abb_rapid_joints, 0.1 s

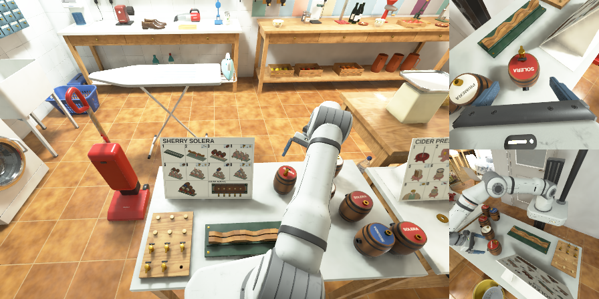R joints 36 67 57 10 94 14, 545 -306 159, -39 50 -77, 79 61 -1, 108. Torso joints 600. Base. Head -11 45. Camera 3 134 853, 69 -13 -71, -19 -98 0
MoveAbsJ [36.1,67.2,57.5,10.0,93.9,13.7], vmax, fine, tool0;
g_MoveTo 108.1;
Set_torso [599.8];
Set_base [0.0,0.0,0.0];
Set_head [-10.9,45.4];

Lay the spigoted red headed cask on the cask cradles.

MoveAbsJ [35.9,67.4,59.4,10.1,91.8,13.5], vmax, fine, tool0;
